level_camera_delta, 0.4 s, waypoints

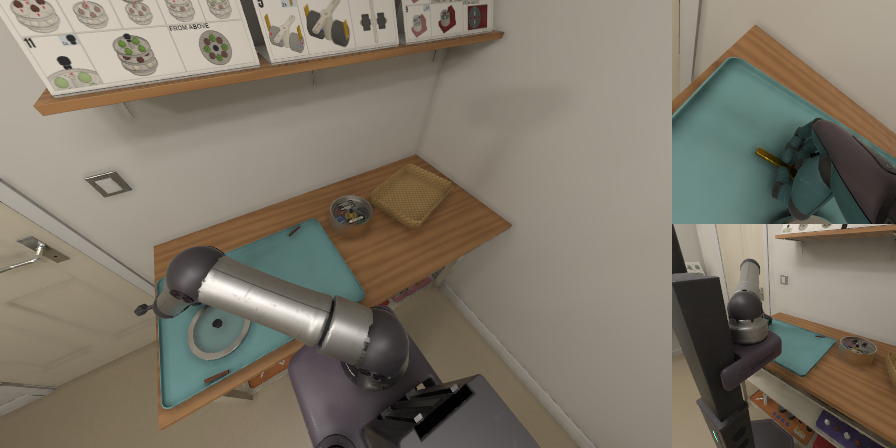R -518 842 338, 0 100 0, -30 0 95, 0, tips 18 35 106, 19 56 108, 7 44 66, -10 40 59, -21 40 53. Base. Camera 1705, 0 77 64, 100 0 0

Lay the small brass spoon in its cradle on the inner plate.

R500466501500501500500t500504499i500496498m500500499r500501499l500501499 B500499500
